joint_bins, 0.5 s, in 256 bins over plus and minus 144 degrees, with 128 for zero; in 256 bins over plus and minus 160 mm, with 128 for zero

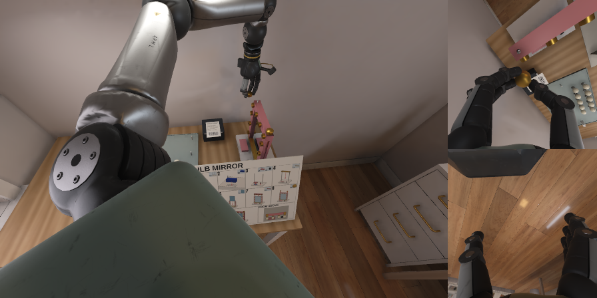R joints 10 25 -116 39 -2 -18 111, 92 -351 411, 0 -12 -99, 100 4 -1, 126, tips 0 -79 143, 23 77 145, 0 78 144, -23 78 145. L joints 113 48 -122 65 -81 18 123, 611 477 1081, 4 2 -100, -95 -31 -5, 19, tips 0 19 144, 23 -10 146, 0 -17 146, -23 -88 141. Torso joints 808. Base. Head 49 53. Camera 103 57 1526, 40 45 -80, 75 -66 0

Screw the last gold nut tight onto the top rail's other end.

128 128 128 128 128 128 128 255 128 128 128 128 128 128 128 128 128 128 128 128 129 124 125 127 130 131 136 9 128 132 130 128 125 130 128 125 129 128 128 128 128 128 128 128 128 128
